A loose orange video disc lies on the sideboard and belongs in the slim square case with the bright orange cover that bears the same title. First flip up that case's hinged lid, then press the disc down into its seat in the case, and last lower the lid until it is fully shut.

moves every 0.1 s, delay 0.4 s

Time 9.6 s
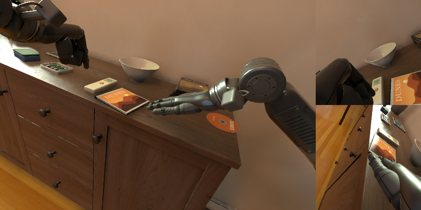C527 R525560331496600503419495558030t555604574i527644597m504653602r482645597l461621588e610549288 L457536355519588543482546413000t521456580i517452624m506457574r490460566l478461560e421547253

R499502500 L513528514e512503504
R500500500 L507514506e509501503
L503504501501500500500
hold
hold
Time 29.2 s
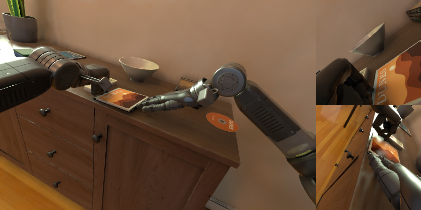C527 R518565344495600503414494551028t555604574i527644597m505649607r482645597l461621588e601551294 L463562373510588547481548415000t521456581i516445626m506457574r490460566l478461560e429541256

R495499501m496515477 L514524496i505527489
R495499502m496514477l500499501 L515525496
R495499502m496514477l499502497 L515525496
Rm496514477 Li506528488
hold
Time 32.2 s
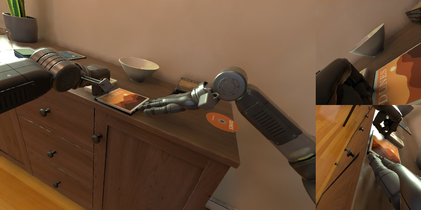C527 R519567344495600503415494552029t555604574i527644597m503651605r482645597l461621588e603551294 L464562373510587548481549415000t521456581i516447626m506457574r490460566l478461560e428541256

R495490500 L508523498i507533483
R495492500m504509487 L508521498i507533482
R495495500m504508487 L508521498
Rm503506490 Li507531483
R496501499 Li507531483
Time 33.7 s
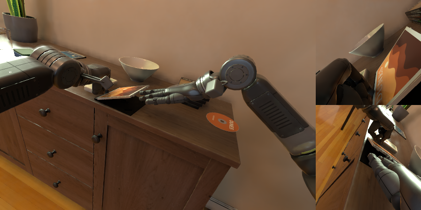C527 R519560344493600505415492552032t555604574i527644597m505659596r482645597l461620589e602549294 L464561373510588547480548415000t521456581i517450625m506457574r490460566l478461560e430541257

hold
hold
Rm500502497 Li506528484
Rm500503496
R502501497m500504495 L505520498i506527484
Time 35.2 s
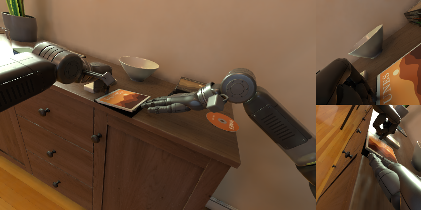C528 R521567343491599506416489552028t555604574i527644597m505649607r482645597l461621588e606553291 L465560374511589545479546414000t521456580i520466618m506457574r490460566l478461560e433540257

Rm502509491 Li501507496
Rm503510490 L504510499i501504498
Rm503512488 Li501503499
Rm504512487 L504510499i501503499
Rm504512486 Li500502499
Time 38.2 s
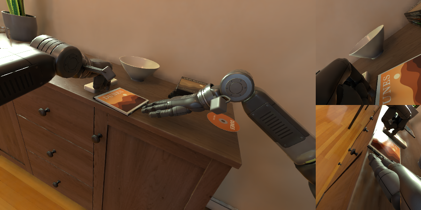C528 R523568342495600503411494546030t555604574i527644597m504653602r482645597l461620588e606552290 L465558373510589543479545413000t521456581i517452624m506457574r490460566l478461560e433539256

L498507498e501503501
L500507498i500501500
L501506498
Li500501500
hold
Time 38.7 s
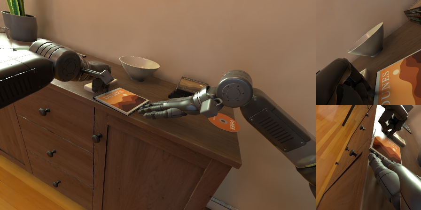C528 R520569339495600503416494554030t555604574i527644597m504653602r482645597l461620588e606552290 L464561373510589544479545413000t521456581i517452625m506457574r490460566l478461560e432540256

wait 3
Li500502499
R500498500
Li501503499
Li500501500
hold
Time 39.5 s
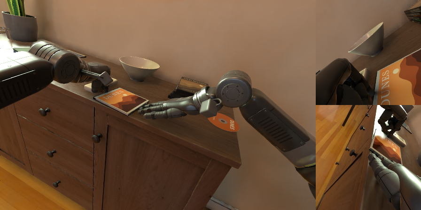C528 R520569339495600503416494554030t555604574i527644597m504653602r482645597l461621588e606552291 L464561373510589544479545413000t521456581i517451625m506457574r490460566l478461560e432540256

L501506498i500504499
Li501503499
R498499500 L501509498
R497500500 L501513497i501504499
R496501501 L502518496
R496502502 L503522496
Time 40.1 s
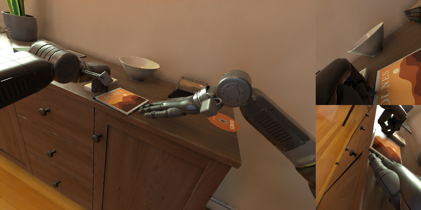C528 R520569339495600503416494554030t555604574i527644597m504653602r482645597l461621588e606552291 L464561373510589544479546413000t521456581i517451625m506457574r490460566l478461560e432540256

R497502502 L504524498
L504523499
R499500501l500499500
Li501509497
Rl499502497 Li501510497
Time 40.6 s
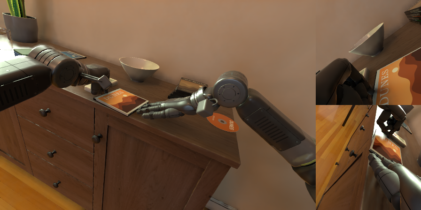C527 R518570341495600503416494554030t555604574i527644597m504653602r482645597l461621588e604553293 L464562373511588546480548414000t521456581i517448626m506457574r490460566l478461560e429541257

Rl499504495 L504523500
R498500501 L506524499i502511496
R497500502 L507526498i502512496
R496500502 L509527497i502514495
R496500502m500501500 L510527498i502514495
R497499502 L510527499
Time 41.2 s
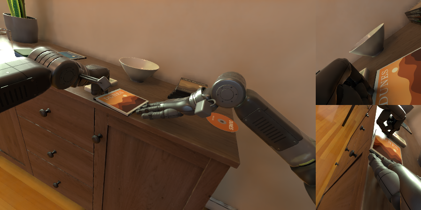C527 R518570341495600503416494554030t555604574i527644597m504653602r482645597l461620589e604553293 L464562373511588547480548415000t521456581i516448626m506457574r490460566l478461560e429541257

R497498502m500503497 L511527499i503516495
R498496502m501504495 Li504521493
R498495501 Li504522492
R498494501m501506492
R498494501m500507491
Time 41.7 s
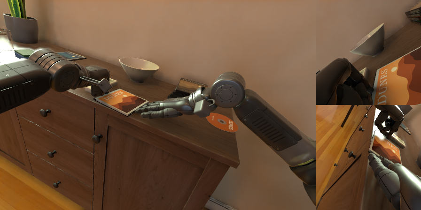C527 R517570342494600504416493554028t555604574i527644597m504650606r482645597l461620588e604553294 L464562373511587548481549415000t521456581i516444627m506457574r490460566l478461560e428541257

Rm500508490 Li504521492
Rm500508489 Li504522491
Rm500509488 Li504523491
Rm500509487 Li504524490
Rm500510486 Li505525490
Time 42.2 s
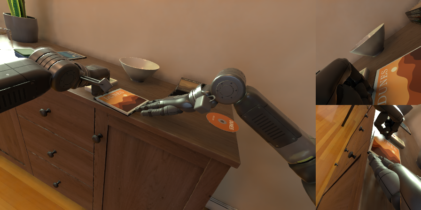C527 R517568342495600503416494554027t555604574i527644597m505648609r482645597l461621588e603552294 L464562373511587548481549415000t521456581i516446626m506457574r490460566l478461560e428541256

R498497501m500510485 Li505525489
R498496501m500510485 L512527497i505526489
R497495501m500510484 Li505527488
R497494501m499510483
R497495501500500500500m499511482 Li506529487
Rm500510485 Li506529486
Rm499511485 Li506530486
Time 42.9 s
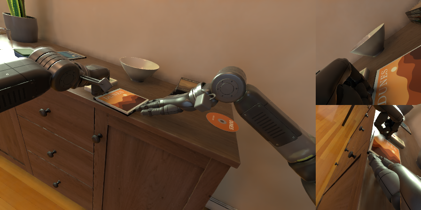C527 R517567342495600503416495554028t555604574i527644597m505649607r482645597l461621588e603552294 L464562373510587548481549415000t521456581i516446626m506457574r490460566l478461560e428541256

Rm499510488 Li506531485
Li506532484
Rm499510490 Li507532484
R497499502l500499501
R496494502l500502497 Li507533483
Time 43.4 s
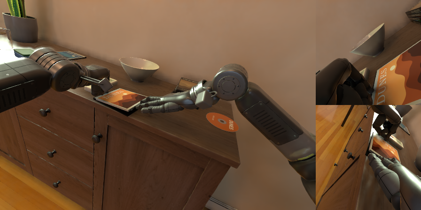C527 R517566342495600503416494554028t555604574i527644597m505651600r482645597l460621588e602551294 L464562373510587548481549415000t521456581i516446626m506457574r490460566l478461560e428541256

R496488502m499510489
R495484502m498510489 L511526497
R494484502e490489505 L509521499
R494486503 L504506503
R495489502m497508491 L498491506i507533483
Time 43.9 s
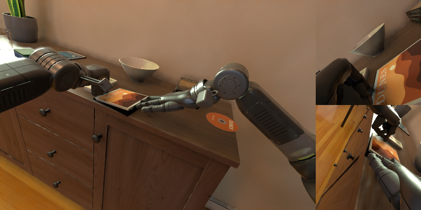C527 R517564342495600504416493554029t555604574i527644597m505651601r482645597l461620589e602551294 L464562373510587548481549415000t521456581i516446626m506457574r490460566l478461560e428541256

R496492501m497507491 L496484505i506531483
R498493499m497505493 L496481501i505523484
R501492495m500500501 L498483496i504515489
R507494493m501493510 L498492495i499497502
R509499494m502491512 L500501497i498491505
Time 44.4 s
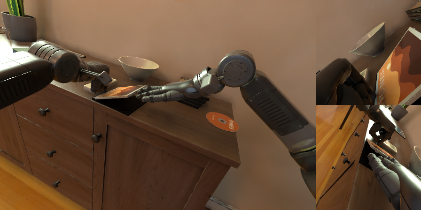C528 R516557341494600504416493554034t555604574i527644597m503661591r482645597l461621588e600547294 L462559374510590543480545413000t521457581i520465619m506457574r490460566l478461560e434539257

R508501496m502493509 Li498491505
R505502497m501497504 Li499496502
Li499495502
Li499496502
hold
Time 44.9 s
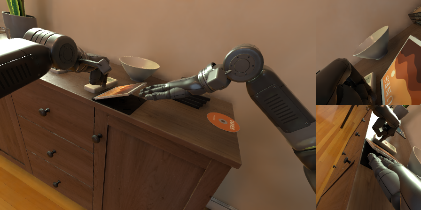C528 R519555340495600503416494554030t555604574i527644597m504654600r482645597l461621588e601546293 L462555374510589544479545413000t521456581i519461621m506457574r490460566l478461560e436538257

hold
Li500497501
hold
R499502499
Rl500499501 L500502498
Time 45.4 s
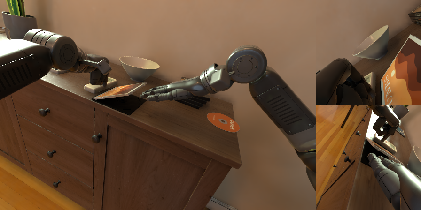C528 R520555339495600503416494554030t555604574i527644597m504653602r482645597l461621588e602546293 L462555374510589544479545413000t521456581i518455624m506457574r490460566l478461560e436538257

R499502499l499502497
hold
hold
hold
R496509510501499501500 L496508500
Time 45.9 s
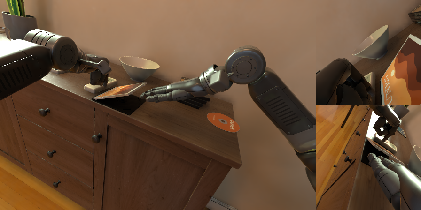C528 R519556339495600503416494554030t555604574i527644597m504653602r482645597l461620589e602546293 L462556374510589543479545413000t521456581i518452625m506457574r490460566l478461560e436538257

R493518520502497503500 L493515502
R487520525503496504500 L493519501
R484512521503497505500 L497517499
R483500516503498504500 L499508497
R485491513502498503500
R486481510
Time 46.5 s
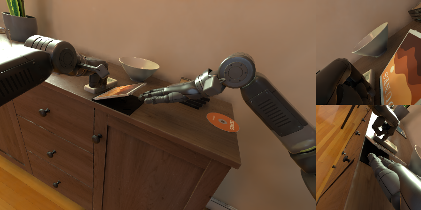C528 R517561346492600505415491551030t555604574i527644597m504653602r482645597l460621588e600549294 L461560376510590543479545413000t521456581i518452625m506457574r490460566l478461560e437541258

R484474507e478486509
R481470506e475482509
R479471506
R479475506
R480480506l500499501 L499498497
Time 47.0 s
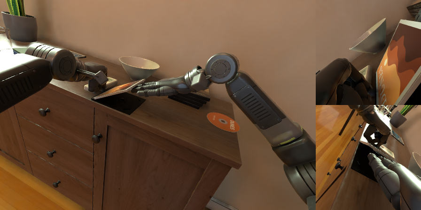C528 R510556352488599507414486548030t555604574i527644597m504653602r482645597l460621588e592548298 L461562376510589543479545413000t521456581i518452625m506457574r490460566l478461560e436542257

R487488504l500502497 L499488495
L498478492
L494478483500499500500e479485490
L491487473500497500500
L487496466500496500500
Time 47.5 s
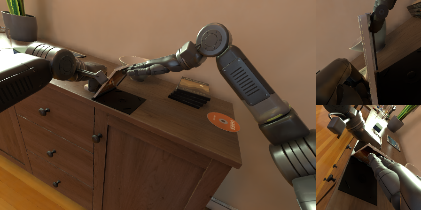C528 R501546355488599507414486548030t555604574i527644597m504653602r482645597l461619590e581540301 L461561375510590543479545413000t521456581i518452625m506457574r490460566l478461560e436541257

L486497459500496499500
L485495453500495499500
L495495451500494499500
L511497454500493500500
L530501464500493500500
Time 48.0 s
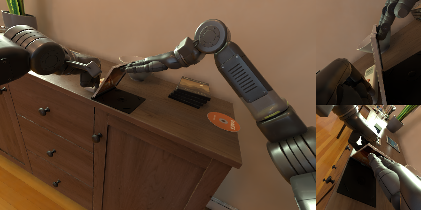C528 R501546355488599507414486549030t555604574i527644597m504653602r482645597l461621588e581540301 L456555364508589544483545412000t521456581i518452625m506457574r490460566l478461560e418533248

L542502473499493500500
L549503479499493500500e521491512
L551503480500494500500e525491514
L549504490500494500500e533494519
L544506505500495500500e539500523
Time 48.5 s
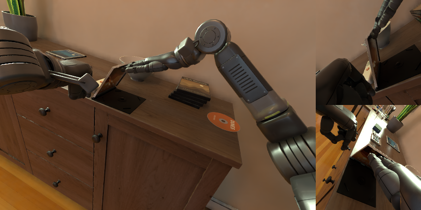C528 R501546356488599507414486549030t555604574i527644597m504653602r482645597l461621588e581540301 L463555345504589546493546411000t521456581i518452625m506457574r490460566l478461560e409526240

L535508524e542507525
L525510536
L513513530
L505514515
L500511502
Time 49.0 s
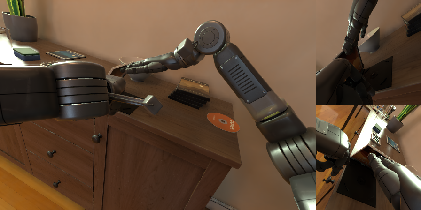C527 R500546356488599507414486548030t555604574i527644597m504653602r482645597l461621588e581541301 L484558345500589545501545411000t521456581i518452625m506457574r490460566l478461560e424525249

R498498498 L499511499i500502499
R491496503l500499501 L499512500i500502499
R481491508l499502497 Li500502499
R473487510 Li500504499
R470488511
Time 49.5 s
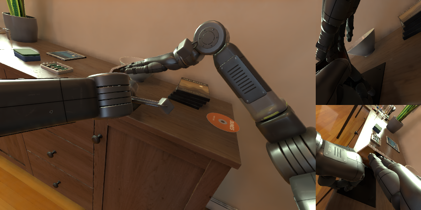C527 R500546356488599507414486548030t555604574i527644597m504653602r482645597l461621588e580541302 L488562353500588547501547412000t521456581i517450625m506457574r490460566l478461560e431529254

R473491510 Li501505499
R476494509 Li500503499
R482496506
R486497504
R492498502
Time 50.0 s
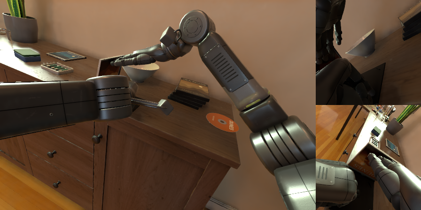C527 R489542361488599506414487548030t555604574i527644597m504653602r482645597l460621588e567536304 L488562353500588547501547412000t521456581i517451625m506457574r490460566l478461560e431530254

Li500503499
hold
hold
Li500504499
hold
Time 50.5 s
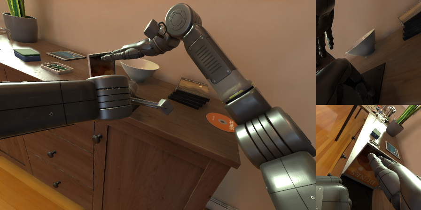C527 R483542363488599507414486548030t555604574i527644597m504653602r482645597l460621588e560535304 L488562353500588547501547412000t521456581i517451625m506457574r490460566l478461560e431530254

R500497500
hold
Rl500499501
R500498499l500502497
Li501505498
hold
Rt501500500i500499500
Rt513490506i498494506m499490509r500497503 Li501506498
Rt523464522i493483516m499450524r501474518l500492506
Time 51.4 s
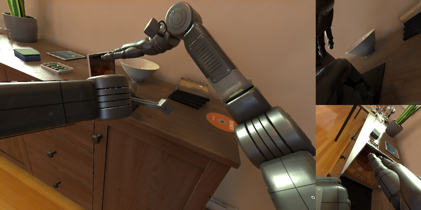C527 R484541363488599507414486548030t555604574i527644597m504653602r482645597l461620589e560534304 L488562353500588547501547412000t521456581i517451625m506457574r490460566l478461560e431529254

Rt512434540i491475520m500406506r504423517l506455516
Rt476413544i491468520m502404466r507401480l515425495 Li501505498
Rt445416530m503440453r506425452l516430467
Rt444442511m502481466r504469451l507461458 Li501504499
Rt448445500i499496502r501496477l505490472 Li501505499
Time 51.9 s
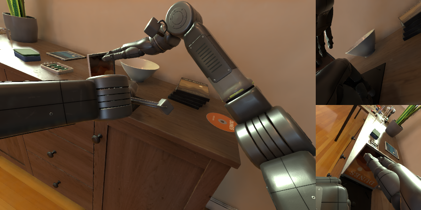C527 R484541363488599507414486548029t572585587i522634607m504624621r483631609l461616593e560534303 L488562353500588547501547412000t521456581i517452625m506457574r490460566l478461560e431529254

R503505500t474455489m500499494l504500489
R504499499501501500500t493495497i500489502m500500496l502501495 L497508501i500506498
R517498498500508500500t504513502i500488502 L498500502i500505498
R532497497499516500500t507520505i500489501 L499492504
R542496497498521499500t505516500i500490495e538499496 L498486502e504503502
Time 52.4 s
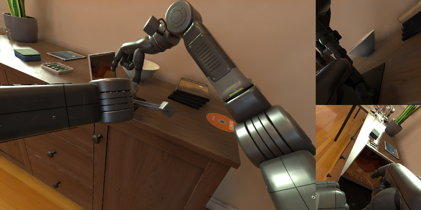C527 R484541363488599507414486549070t514490624i515606623m506543578r490540567l477538563e560534303 L488562353499588548501548412000t521456581i517451625m506457574r490460566l478461560e431529254

R542494495498521499500t502513492i500488488e536496494 L497480493i500503499e497501499
R542494494498521499500t500509492i500493491e532496493 L489480475i499497501e481494491
R542497495498521499500i500496492e529499493 L480482461i499496502
R541497497498521499500t500504495i500500499e525499493 L469483459502503500500i500498501
R541498497498520499500t500506498i500494499m500500499r500500499l500500499e524498492 L460483466503507499500i500498501
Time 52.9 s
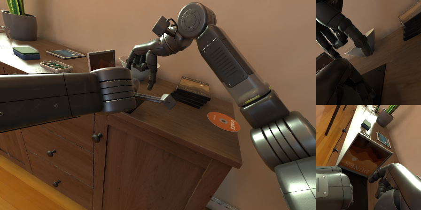C528 R496540362490599508426487566049t515502623i515589623m506544575r490540567l479539560e574533301 L489558354500589545501545411000t521456580i518456623m506457574r490460566l478461560e431529253

R541498498497520499500t500503495i500499498m500500499l500499500e520500493 L451484479505511499500
R541496498498520499500t500503500i500496499l500500499e518499493 L447483489506512499500
R542497497498521499500t501507499i501494498m500500497r500500497l500500498e519500492 L445485495506513499500
R542498497498521499500t500499498i500502499m500500501r500500501l500500501e519499491 L446485500506513499500
R542497497498521499500t500497498m500500501r500500501 L446486510504509499500
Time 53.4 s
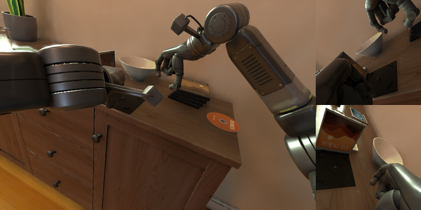C528 R516538360493599508452490587034t515513614i515580614m506544574r490540566l479539559e588533297 L476550339503587549496549413000t521456581i518453624m506457574r490460566l478461560e411525241

R541496497498521499500i499505500 L448487519503505500500
R541497497498520499500 L451490526
R542498497497521499500 L455492528
R541498497497521498500 L463493525
R541500497498520498500 L474495517
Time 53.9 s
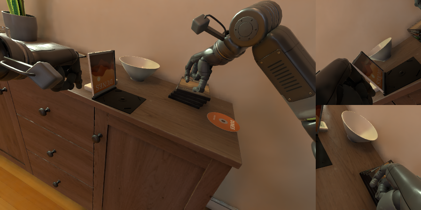C528 R537537359496600506484493599034t515514611i515581612m506544574r490540566l478539560e597532293 L452542340513583555481556419000t521456581i518453624m506457574r490460566l478461560e397529229

R539509497499517499500 L485497508
R536521497499512499500e520512489
R531538497e526518487
R527546498 L500500499
R520543498
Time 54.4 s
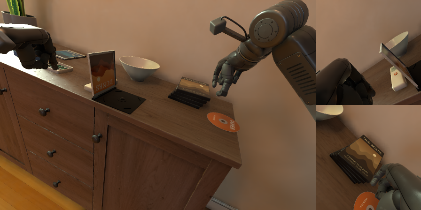C528 R557537358500600503518497598035t515512611i515581612m506544574r490540566l478539560e604533289 L434539351513582555480557420000t521456581i518453624m506457574r490460566l478461560e399532233

R514531498500500500500
R506516498
hold
hold
R500499499
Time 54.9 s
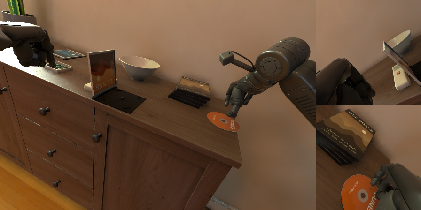C528 R570554357500600502526498597035t515512611i515581612m506544574r490540566l478539560e615542282 L433539352513582555480557420000t521456581i518453624m506457574r490460566l478461560e399532233

hold
L500499499
L500497500e504498504
Le504498504
L500497499
hold
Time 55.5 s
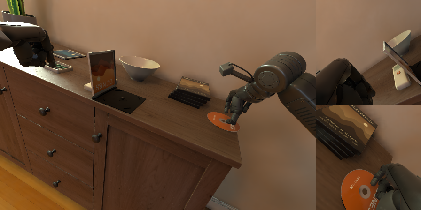C528 R571557357500600502526498597035t515512611i515581612m506544574r490540566l478539560e616543281 L433539352513582555480557420000t521456581i518453624m506457574r490460566l478461560e399533233

hold
R500504498
R500509496
R501513494
R501514494
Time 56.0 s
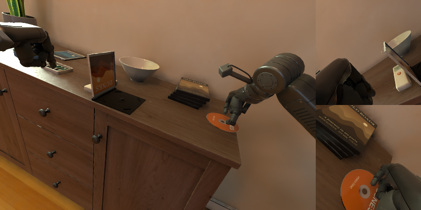C528 R571558358500600502526498597035t515512611i515581612m506544574r490540566l478539560e616543282 L433539352513582555480557420000t521456581i518453624m506457574r490460566l478461560e399532234

R501512496
R500511498
R499509499
R500508499
R500508499
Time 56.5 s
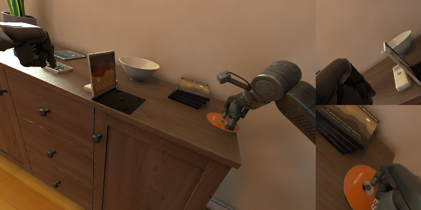C528 R572563356501600502526498597035t515512611i515581612m506544574r490540566l478539560e618545280 L433539352513582555480557420000t521456581i518453624m506457574r490460566l478461560e399532234

hold
hold
Rt501499502
hold
R501508500t502505497i502494496
